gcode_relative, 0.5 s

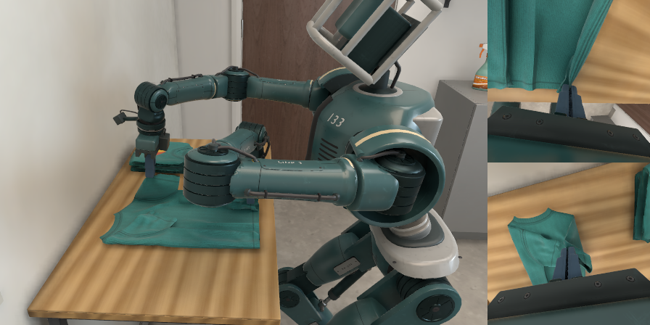R 560 -67 878, 12 -5 -99, -1 -100 5, 2. L 295 -61 811, -1 -25 -97, 0 -97 25, 3. Base. Camera 284 824 1373, 3 -89 -46, -100 -4 1

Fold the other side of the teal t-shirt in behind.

T1 G91 G1 X0.0 Y67.8 Z-16.9 A-3.4 B-3.0 C-0.7 S0.0
T2 G91 G1 X-0.5 Y25.3 Z-3.8 A-9.5 B0.0 C0.0 S6.0
